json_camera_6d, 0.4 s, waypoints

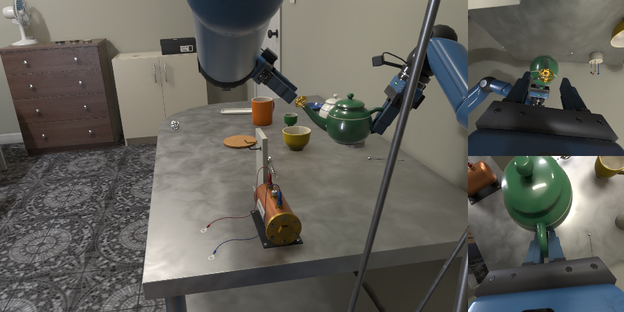R 351 -71 946, -44 80 41, 16 -38 91, 14. L 137 -154 948, 77 62 13, 15 -38 91, 60. Base. Camera 457, -5 -92 -38
{"right": {"position": [0.351, -0.071, 0.946], "rotation": [-0.885, -0.463, -0.044, 0.155, -0.383, 0.910], "gripper": 0.014}, "left": {"position": [0.137, -0.154, 0.948], "rotation": [-0.616, 0.686, 0.386, 0.148, -0.380, 0.913], "gripper": 0.060}, "base": [0.000, 0.000, 0.000]}

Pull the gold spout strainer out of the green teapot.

{"right": {"position": [0.351, -0.073, 0.946], "rotation": [-0.881, -0.471, -0.048, 0.155, -0.384, 0.910], "gripper": 0.000}, "left": {"position": [0.169, -0.129, 0.954], "rotation": [-0.621, 0.679, 0.391, 0.157, -0.381, 0.911], "gripper": 0.048}, "base": [0.000, 0.000, 0.000]}
